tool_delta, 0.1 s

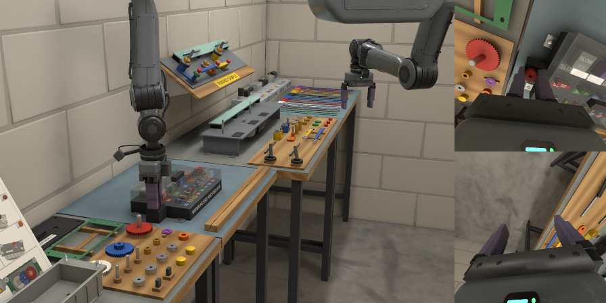R 487 435 2040, 0 100 0, -98 0 -21, 94. L -195 556 1373, 0 100 -1, 15 1 99, 24. Base. Camera 610, 0 29 96, 100 0 0

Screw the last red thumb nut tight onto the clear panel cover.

R500501500 L502501499500501556476 B500500500
